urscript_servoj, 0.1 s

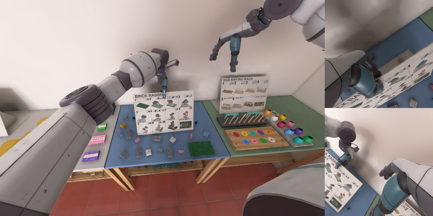R joints 12 98 24 116 87 -70 31, 592 -478 500, 0 0 -100, 100 0 0, 119, tips 21 -14 152, 30 130 154, 6 130 155. L joints 97 -7 -74 49 70 -95 41, 748 -236 243, -58 13 -80, -78 20 60, 0, tips 22 -49 152, 31 -67 153, 6 -67 155. Torso joints 514. Base. Camera 169 -27 711, 69 -23 -69, -32 -95 0
servoj([0.2032, 1.7065, 0.4226, 2.0264, 1.5115, -1.2177, 0.5399]) # right
rq_move(0) # right
set_thumb([0.021, -0.014, 0.152]) # right
set_index([0.030, 0.130, 0.154]) # right
set_middle([0.006, 0.130, 0.155]) # right
servoj([1.6874, -0.1286, -1.2947, 0.8633, 1.2270, -1.6532, 0.7073]) # left
rq_move(255) # left
set_thumb([0.022, -0.049, 0.152]) # left
set_index([0.031, -0.067, 0.153]) # left
set_middle([0.006, -0.067, 0.155]) # left
set_torso([0.514])
set_base([0.000, 0.000, 0.0000])

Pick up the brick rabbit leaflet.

servoj([0.2024, 1.7069, 0.4222, 2.0263, 1.5113, -1.2168, 0.5401]) # right
servoj([1.6880, -0.1293, -1.2944, 0.8616, 1.2279, -1.6545, 0.7078]) # left
rq_move(254) # left
set_thumb([0.025, -0.076, 0.141]) # left
set_index([0.030, -0.052, 0.147]) # left
set_middle([0.007, -0.055, 0.150]) # left
